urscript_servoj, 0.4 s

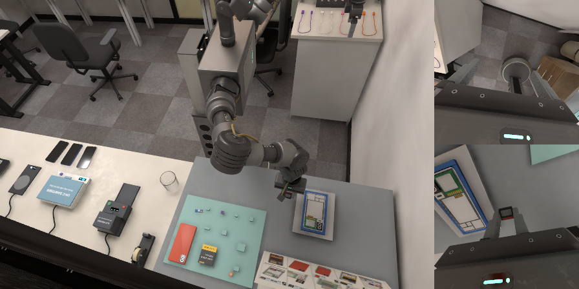R joints -33 121 11 121 -57 10 50, 381 -491 66, -1 0 -100, -100 7 1, 27. L joints 139 23 -134 82 -77 46 137, 560 304 301, 0 0 -100, 0 -100 0, 110. Torso joints 718. Base. Camera 364 -984 1128, -26 52 -81, 96 25 -14
servoj([-0.5695, 2.1045, 0.2006, 2.1141, -0.9872, 0.1714, 0.8754]) # right
rq_move(192) # right
servoj([2.4210, 0.4076, -2.3395, 1.4375, -1.3519, 0.7964, 2.3833]) # left
rq_move(0) # left
set_torso([0.718])
set_base([0.000, 0.000, 0.0000])

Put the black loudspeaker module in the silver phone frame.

servoj([-0.8161, 2.2831, 0.3469, 1.8966, -0.8664, 0.2585, 0.8644]) # right
rq_move(199) # right
servoj([2.4223, 0.4080, -2.3387, 1.4388, -1.3526, 0.7976, 2.3836]) # left
set_base([0.000, 0.000, -0.0001])
